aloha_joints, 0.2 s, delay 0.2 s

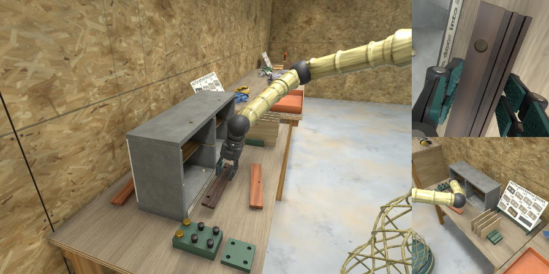R joints 66 44 88 97 58 70 -19, 761 -206 68, 20 -4 -98, -96 19 -21, 50. Torso joints 798. Base. Camera 695 654 632, 16 -90 -42, -99 -17 -1
[1.145, 0.773, 1.537, 1.702, 1.010, 1.217, -0.323, 0.44, 0.798, 0.000, 0.000, 0.000]

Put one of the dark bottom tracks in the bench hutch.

[1.150, 0.713, 1.534, 1.694, 0.887, 1.215, -0.229, 0.36, 0.798, 0.000, 0.000, 0.000]
